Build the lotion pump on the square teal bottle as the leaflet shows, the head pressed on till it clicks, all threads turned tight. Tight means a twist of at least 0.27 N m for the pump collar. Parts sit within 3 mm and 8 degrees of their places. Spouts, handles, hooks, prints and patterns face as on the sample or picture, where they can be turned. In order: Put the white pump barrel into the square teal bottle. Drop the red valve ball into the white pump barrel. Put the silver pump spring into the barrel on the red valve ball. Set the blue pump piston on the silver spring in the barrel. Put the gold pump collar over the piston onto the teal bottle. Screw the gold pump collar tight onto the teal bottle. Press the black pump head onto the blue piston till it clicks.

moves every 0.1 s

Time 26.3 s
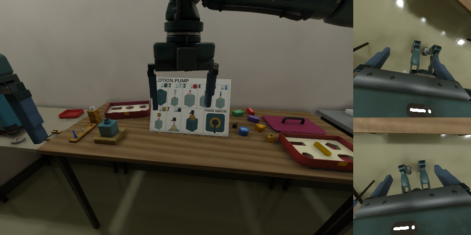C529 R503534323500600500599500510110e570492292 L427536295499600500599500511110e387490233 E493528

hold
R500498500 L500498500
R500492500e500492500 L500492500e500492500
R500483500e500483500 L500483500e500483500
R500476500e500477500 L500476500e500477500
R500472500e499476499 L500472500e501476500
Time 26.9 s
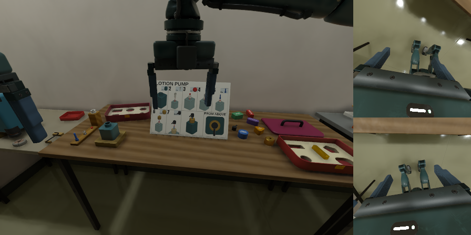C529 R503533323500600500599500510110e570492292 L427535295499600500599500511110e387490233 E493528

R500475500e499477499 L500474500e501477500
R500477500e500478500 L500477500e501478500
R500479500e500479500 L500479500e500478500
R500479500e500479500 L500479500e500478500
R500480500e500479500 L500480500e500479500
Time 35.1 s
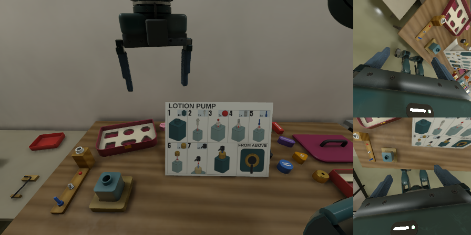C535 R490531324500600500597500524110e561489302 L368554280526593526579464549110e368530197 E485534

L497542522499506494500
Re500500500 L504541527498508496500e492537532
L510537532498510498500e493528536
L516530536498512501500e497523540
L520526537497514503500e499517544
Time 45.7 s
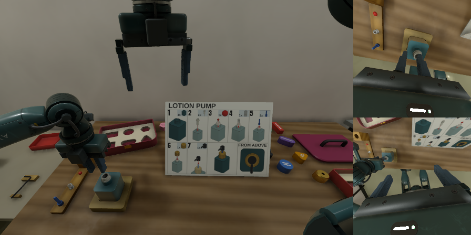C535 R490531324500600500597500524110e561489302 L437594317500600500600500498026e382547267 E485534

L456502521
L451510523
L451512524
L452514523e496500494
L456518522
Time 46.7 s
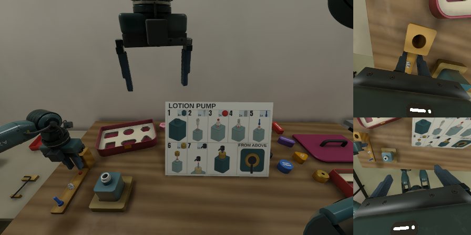C535 R490531324500600500597500524110e561489302 L404615333500600499600500497026e379554262 E485534

hold
L500501500
L500500500
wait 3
L500504500
L500509500
L501514500
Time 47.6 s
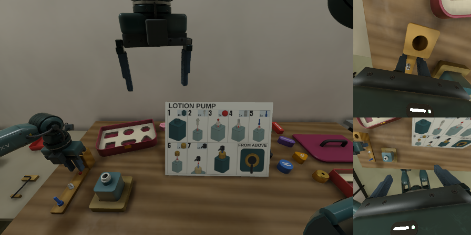C535 R490531324500600500597500524110e561489302 L404618333500600500600500498026e379555262 E485534

L501516500
L500515500
L500510500
L500505500
hold
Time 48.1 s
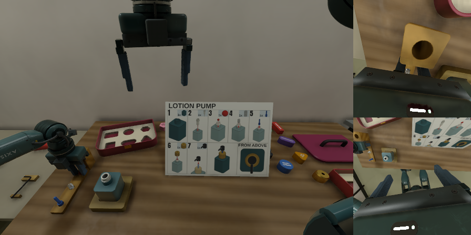C535 R490531324500600500597500524110e561489302 L404624333500600500600500497026e380557263 E485534

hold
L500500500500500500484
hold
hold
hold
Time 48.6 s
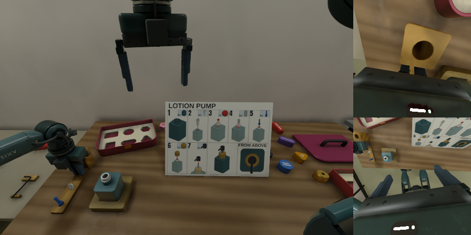C535 R490531324500600500597500524110e561489302 L404624333500600500600500497012e380558263 E485534

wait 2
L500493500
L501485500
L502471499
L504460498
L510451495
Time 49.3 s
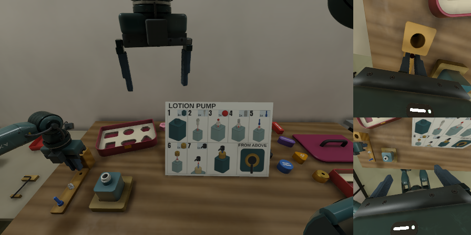C535 R490531324501600500597500524110e561489302 L405613332500600500600500497013e379553262 E485534

L518452492
L531462486
L542475480
L548484477
L550488476
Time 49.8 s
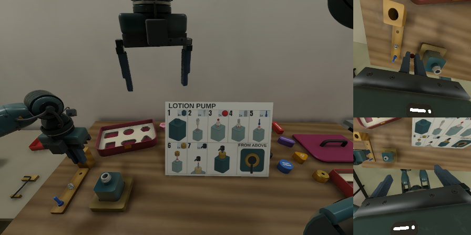C535 R490531324501600500597500524110e561489302 L422596324500600500600500498012e379547263 E485534

L550491476
L547493478
L537499482e509497512
L526505488
L513506494
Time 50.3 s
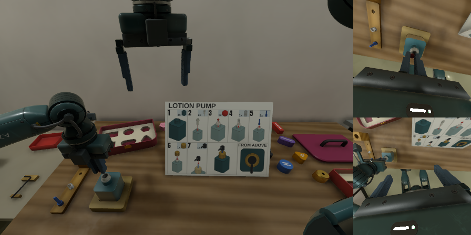C535 R490531324500600500597500524110e560489302 L442594314500600501600501498012e383546269 E485534

hold
L500501500
L500501500
hold
hold
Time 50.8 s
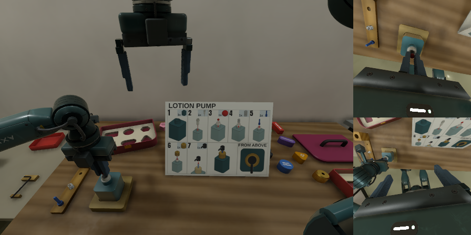C535 R490531324500600500597500524110e560489302 L444595314500600500600500498012e383547269 E485534

hold
L500502500
L499505500
L499508499
L500507499
L500505500
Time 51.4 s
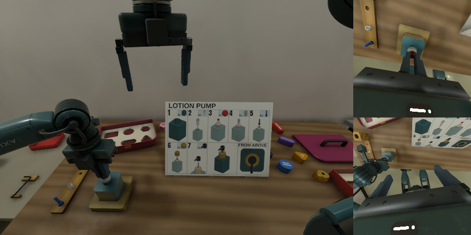C535 R490531324501600500597500524110e561489302 L444597314500600500600500498012e383548269 E485534

L500502500
hold
hold
L500500500500500500511
hold
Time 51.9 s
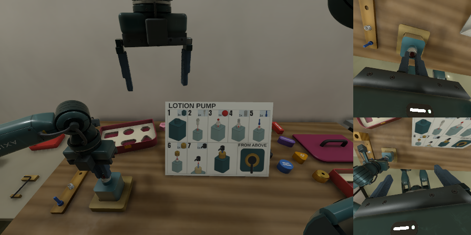C535 R490531324500600500597500524110e561489302 L444598314500600500600500498021e383548269 E485534

hold
hold
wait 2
L498495501500500500504
L493490501
L480490503
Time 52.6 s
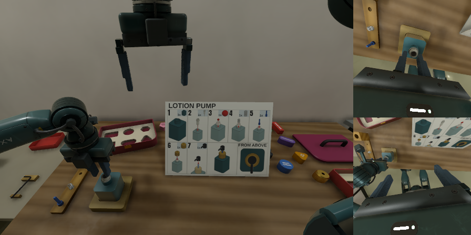C535 R490531324500600500597500524110e560489302 L441595314500600500600500497027e382547268 E485534

L466495504
L455505506
L452514506
L452521506
L453524506
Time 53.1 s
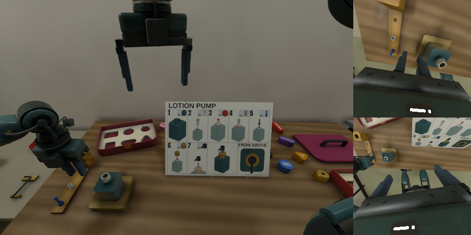C535 R490531324500600500597500524110e561489302 L418601317500600500600500498027e375549257 E485534

L455526506
L460528505
L472527504
L485523502
L495514501
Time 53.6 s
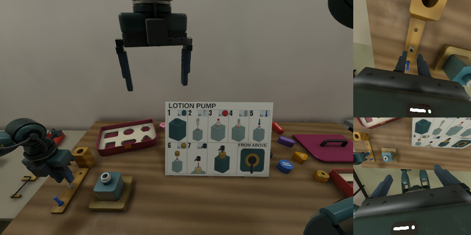C535 R490531324500600500597500524110e561489302 L404614319500600499600500497027e372553251 E485534

hold
L501501500
hold
hold
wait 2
L500504500
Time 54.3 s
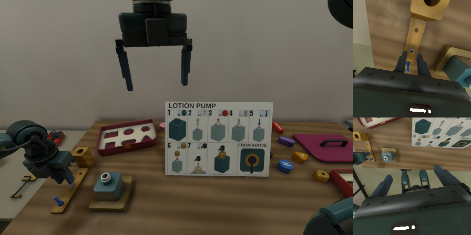C535 R490531324500600500597500524110e561489302 L404615319500600500600500497027e372553251 E485534

L500509500
L500514500
L500515500
L500514500
L500510500
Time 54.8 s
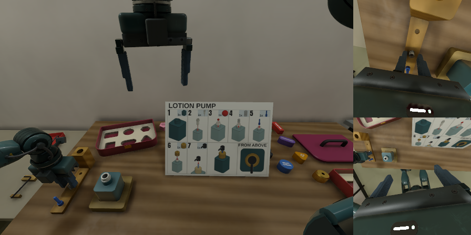C535 R490531324500600500597500524110e561489302 L404621319500600500600500497027e373556251 E485534

L500505500
hold
hold
L500500500500500500484
hold
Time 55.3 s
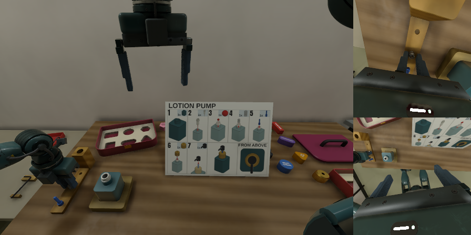C535 R490531324500600500597500524110e561489302 L404622319500600500600500497017e373556251 E485534

hold
hold
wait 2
L500495500
L501489500
L506479499e499490501
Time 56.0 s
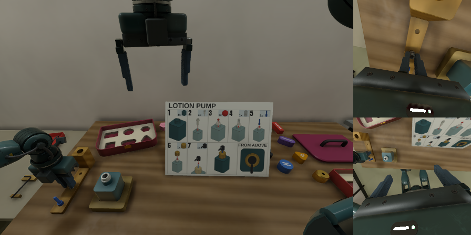C535 R490531324501600500597500524110e561489302 L404620319500600500600500497014e373556251 E485534

L512472498e499487502
L522467497
L531466496
L537466496
L539467495
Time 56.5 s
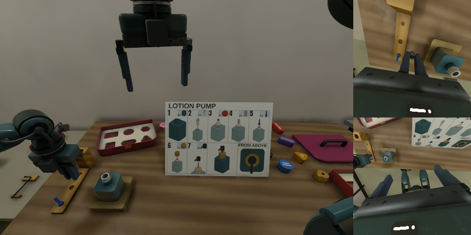C535 R490531324501600500597500524110e561489302 L416604317500600500600500498014e374550255 E485534

L540469495
L541471495
L543477495
L542484495
L533495496
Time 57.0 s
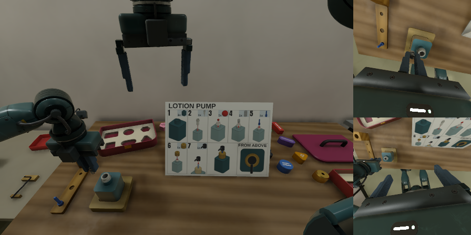C535 R490531324501600500597500524110e560489302 L438591315500600500600500498014e381546266 E485534

L523504497
L511507498
L504504499
L500502500
hold
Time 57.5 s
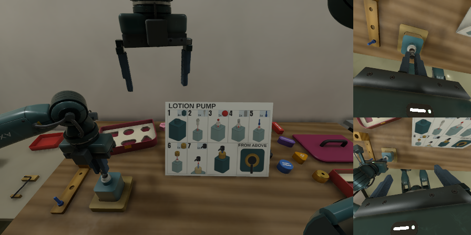C535 R490531324501600500597500524110e561489302 L444592314500600500600500498014e383546269 E485534

hold
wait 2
L500502500
L500505501
L500509500
L500511500
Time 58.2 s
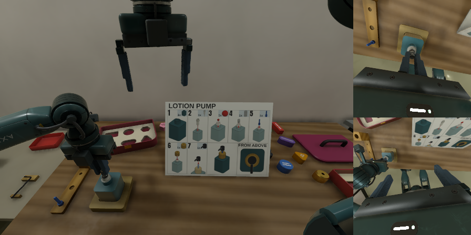C535 R490531324500600500597500524110e561489302 L444594314500600500600500498014e383547269 E485534

L500511500
L500509500
hold
hold
hold
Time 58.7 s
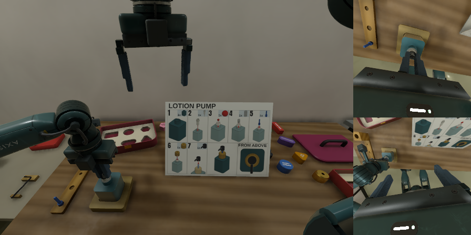C535 R490531324500600500597500524110e561489302 L444598314500600500600500498014e383549269 E485534

L499500500500500500510
hold
L500500500
hold
hold
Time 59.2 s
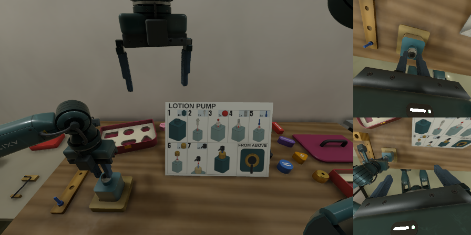C535 R490531324500600500597500524110e561489302 L444598314500600500600500498024e383549269 E485534

hold
L498495500
L494491499
L481490496
L468494493
L458501490e479496469
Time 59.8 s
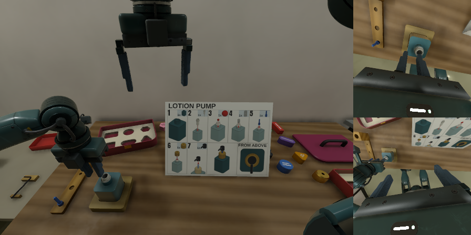C535 R490531324500600500597500524110e560489302 L436595312500600500600500498024e379548264 E485534

L454508489e479498465
L451511489
L451513489
L454516489
L459518491
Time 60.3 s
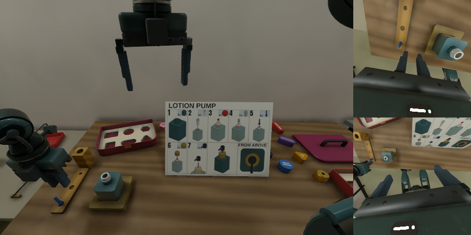C535 R490531324500600500597500524110e561489302 L412600307500600500600500497024e369548245 E485534

L471520493
L484519497
L494513499
L498506500
hold
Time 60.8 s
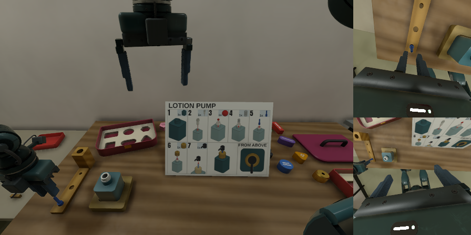C535 R490531324500600500597500524110e561489302 L403608305500600500600500497024e367550239 E485534

hold
L501500500
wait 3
L500506500
L500512499
L500519499
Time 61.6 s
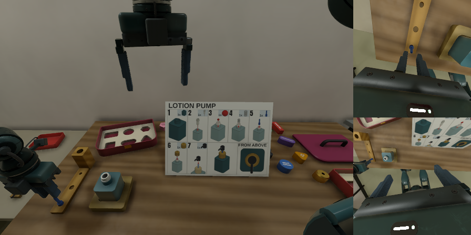C535 R490531324500600500597500524110e560489302 L403610305500600500600500497024e367551239 E485534

L500521500
L500518500
L500512500
L500506500
hold
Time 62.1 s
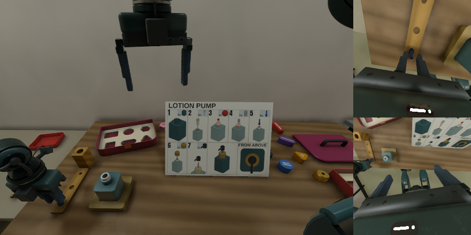C535 R490531324500600500597500524110e561489302 L403618305500600500600500497024e368553239 E485534

L500500500
L500500500500500500477
hold
hold
hold
hold
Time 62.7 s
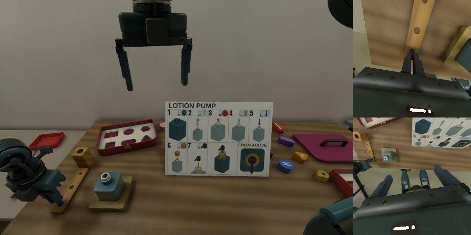C535 R490531324501600500597500524110e561489302 L403618305500600500600500497007e368553239 E485534

L501500500
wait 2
L501495500
L502489500
L506480501
L512472503
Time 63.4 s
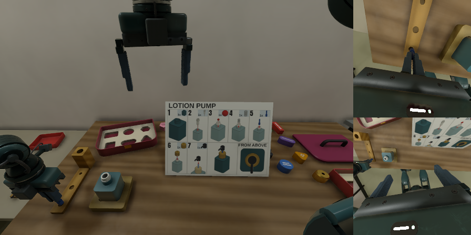C535 R490531324501600500597500524110e561489302 L404614305500600500600500497006e368552239 E485534

L522467506e503490514
L531466508e507488524
L537467509
L539469509
L540469509
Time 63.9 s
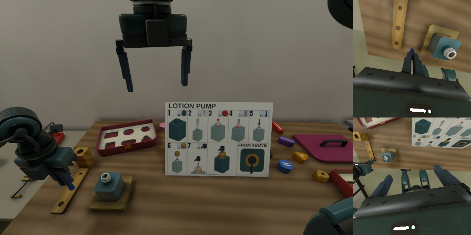C535 R490531324501600500597500524110e561489302 L420597309500600500600500497006e372547251 E485534

L541471509
L542476510
L541482510
L533493508
L523503506
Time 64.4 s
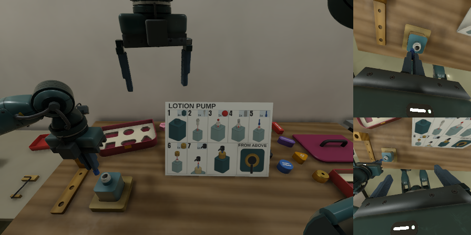C535 R490531324501600500597500524110e560489302 L440586313500600500600500498006e382543267 E485534

L512507503
hold
L500502500
hold
hold
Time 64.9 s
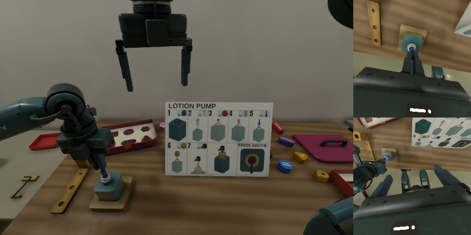C535 R490531324501600500597500524110e561489302 L444588314500600500600500498006e384544269 E485534

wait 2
L500502499
L500506498
L500509499
L499511500
L500512500
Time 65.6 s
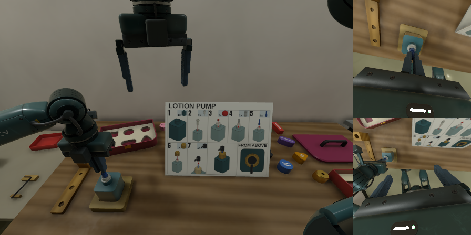C535 R490531324500600500597500524110e561489302 L443591314500600500600500498006e383546269 E485534

L500512499
L500512500
L500510500
L500507500
hold
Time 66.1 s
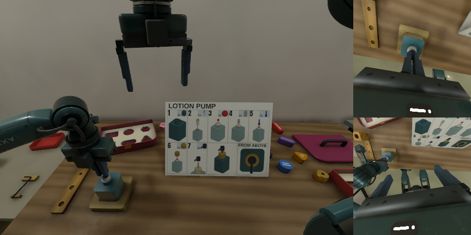C535 R490531324500600500597500524110e560489302 L443595314500600501600500498006e383548269 E485534

hold
L500502499
L500500499499500500516
hold
L500499500
hold
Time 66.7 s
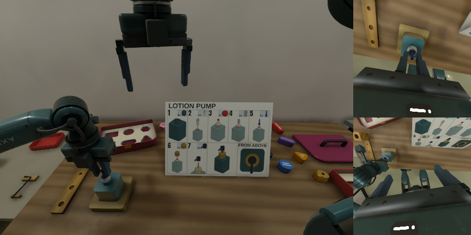C535 R490531324500600500597500524110e561489302 L443595313500600500600500497022e383548269 E485534

hold
hold
R506503500500502500460 L500494500
R514507500500505500460 L499487500
R527514501500509500460 L494477497
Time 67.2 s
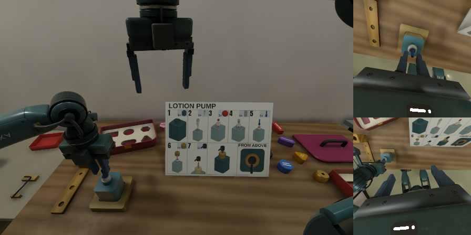C535 R494533324500600500598500520090e563490302 L443592313500600500600500497022e383547269 E485534

R537520502500512500464 L486472493e491485490
R545524502500515500500 L473476485e483486477
R549525501500517500500e548512491 L462485479
R551526501500517500500e548514488 L455492475
R550526501500517500500e546516487 L454494474
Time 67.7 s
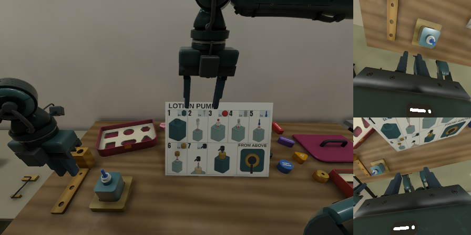C535 R518546324500600500600500492059e586495298 L426582304500600500600500498022e374541255 E485534

R551527502500517500500e545522486 L454495474
R551526502500517500500e543524484 L454495475
R551526502500517500500 L454495475
R551526501499517499500 L454495474
R550526501499517499500 L454495475500500501500
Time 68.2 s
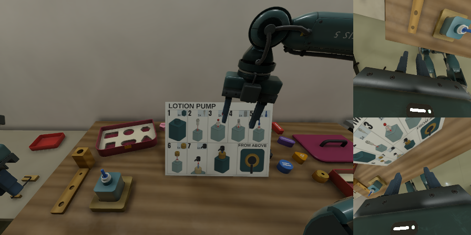C535 R544560324500600499592500462059e608509289 L402580291501600500600499497022e365542230 E485534

R551527502500517500500 L454495476
R551527502500517500500 L458495477
R551526502500517499500 L463496480
R551526502500517499500 L473497485
R550526502500517499500 L483498491
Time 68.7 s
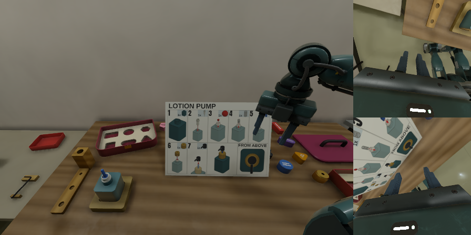C535 R571573325499600500576500436059e624532276 L383578281500600500600500497022e365542211 E485534

R551527502500517500500 L492499496
R551527502500517500500
R551526502500517499500e508531472 L500500500
R552526502500517499500e505523473
R552526502500517499500e504516474
